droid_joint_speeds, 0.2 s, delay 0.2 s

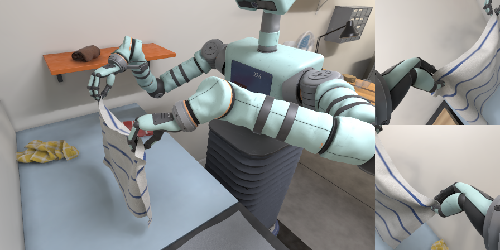R joints 51 34 -4 112 68 -97 50, 587 -172 1103, 39 24 -89, 86 26 45, 0, tips 13 37 102, 19 46 105, 4 45 104. L joints 83 68 -60 110 73 -55 67, 588 126 1104, 31 -25 -92, -85 35 -39, 0, tips 13 -34 104, 18 -45 104, 3 -41 105. Torso joints 235. Base. Camera 731 502 1414, -49 -69 -53, -82 57 3

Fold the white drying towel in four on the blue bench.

[0.17, -0.06, -0.08, -0.42, -0.17, 0.20, -0.20, 1.00, 0.000, 0.000, 0.000, 0.000, 0.000, 0.000, 0.000, 0.000, 0.000, 0.09, -0.26, -0.06, -0.37, -0.12, -0.22, 0.21, 1.00, 0.000, 0.000, 0.000, 0.000, 0.000, 0.000, 0.000, 0.000, 0.000, 0.000, 0.000, 0.000, 0.00]
